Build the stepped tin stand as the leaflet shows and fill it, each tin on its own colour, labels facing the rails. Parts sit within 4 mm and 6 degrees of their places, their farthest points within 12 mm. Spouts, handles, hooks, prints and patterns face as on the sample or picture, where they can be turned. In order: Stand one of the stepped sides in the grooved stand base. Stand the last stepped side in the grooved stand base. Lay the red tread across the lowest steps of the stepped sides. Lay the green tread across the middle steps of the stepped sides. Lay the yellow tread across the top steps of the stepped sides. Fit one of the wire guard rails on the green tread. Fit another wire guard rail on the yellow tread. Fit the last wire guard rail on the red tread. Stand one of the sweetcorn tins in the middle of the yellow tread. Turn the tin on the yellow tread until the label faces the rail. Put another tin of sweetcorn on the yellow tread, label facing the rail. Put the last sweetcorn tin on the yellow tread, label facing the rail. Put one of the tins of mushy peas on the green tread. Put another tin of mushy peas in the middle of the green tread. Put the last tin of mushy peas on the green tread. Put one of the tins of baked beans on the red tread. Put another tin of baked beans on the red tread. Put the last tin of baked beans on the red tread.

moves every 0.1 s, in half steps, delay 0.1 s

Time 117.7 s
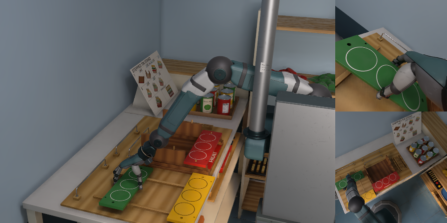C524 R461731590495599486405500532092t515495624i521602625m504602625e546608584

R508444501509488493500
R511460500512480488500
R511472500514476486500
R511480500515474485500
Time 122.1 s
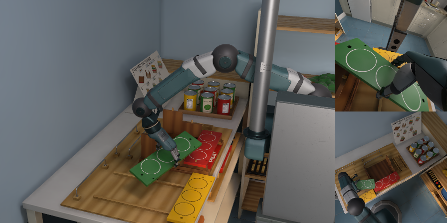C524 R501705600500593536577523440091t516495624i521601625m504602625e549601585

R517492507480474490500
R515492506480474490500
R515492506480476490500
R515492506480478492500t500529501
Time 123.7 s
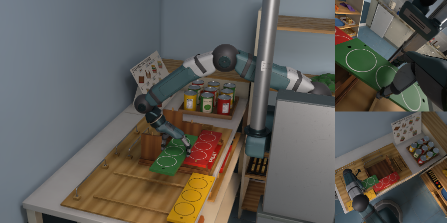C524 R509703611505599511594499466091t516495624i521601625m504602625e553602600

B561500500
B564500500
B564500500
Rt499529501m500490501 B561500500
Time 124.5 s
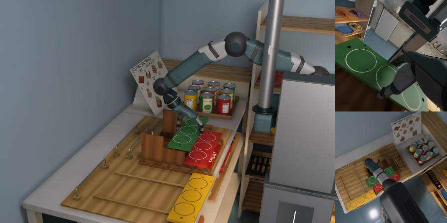C524 R526703656505599511594499466091t514495624i521601625m504602626e568602644

hold
hold
hold
Rt502529501i500480503
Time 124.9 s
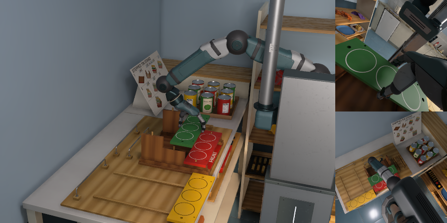C524 R527703659505599511594499466091t514495624i521601625m504602626e569602646

hold
hold
hold
R478502510498500499500
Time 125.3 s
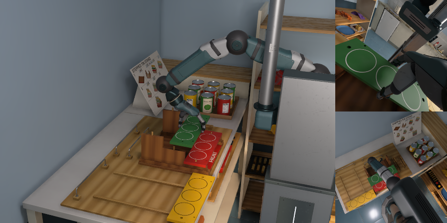C524 R527703659505599511594499466091t515495624i521601625m504602626e569602646

R456506523
R456514523499502497500
R470518514499502497500
R487516505
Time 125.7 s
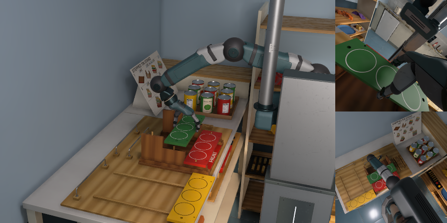C524 R519705663507599510594497466091t515495624i521601625m504602626e565615648

R497512501
R501510503
R501508503
R501504503
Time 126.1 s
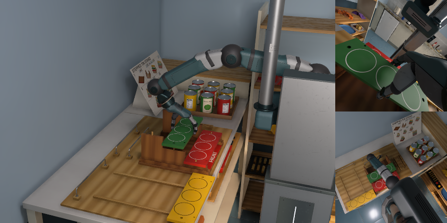C524 R519708664507599509594497465091t515495624i521601625m504602626e565618649

R502502501t503529501
R500506500
R500510500
R501510498
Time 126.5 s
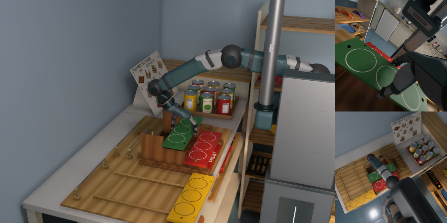C524 R519709664506599509594497466091t515495624i521601625m504602626e565618649

R501508498
hold
R500502500500500500500
hold
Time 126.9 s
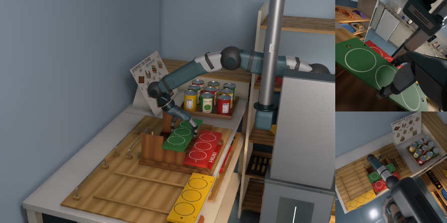C524 R518711663506599509594497466091t516495624i522601625m504602626e565619648

hold
Rt500522502i499485503m499492501
Rt500507501i500495501m500497500
R500496500t500499500i500501500m500501500
R500488500t500497500i500503499m500503500
R503466499502502501500t500496499i500504499
R504450500506504502500t499495499i499503499m500502500
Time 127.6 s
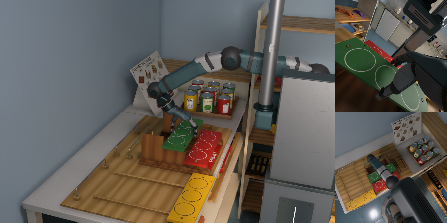C524 R518710663506599510594497466096t517492624i523604625m504604626e565617648

R509456499513514505500
R514474497520522508500i499500500
R517486496524528510500t499500500
R517490496524530510500
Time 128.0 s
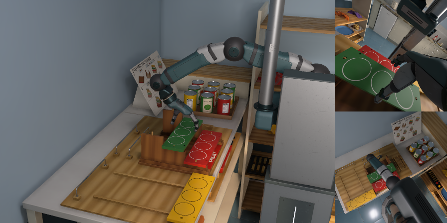C524 R520702663503598520589506455096t516488623i522607624m504606626e568605647

R517492496521530511500
R516494498521530511500
R516494498520530510500
R514494497519530512500
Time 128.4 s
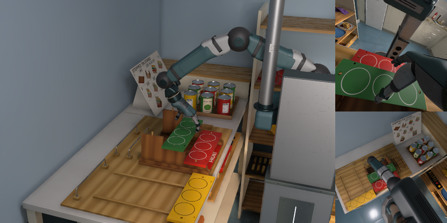C524 R523700663502594535576521439096t515488623i522606624m504606626e572596645

R514496497519532512500
R516496498517532511500
R516496498516532513500
R516496498516532513500
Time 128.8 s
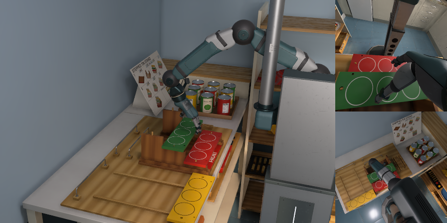C524 R527699662503589546558536427096t515488623i522606624m504606626e575589644

R516496498514534512500
R513494499512534512500
R513494501512534514500
R515496500512534514500
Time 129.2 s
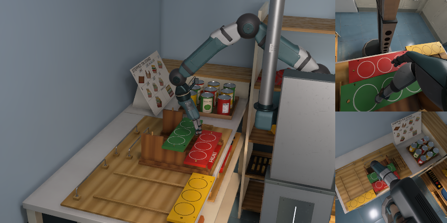C524 R530698662508584554535549420096t515488623i522606624m504606626e579583643

R515496500510534513500
R513494499510534513500
R513496499509534515500
R515496500507534514500
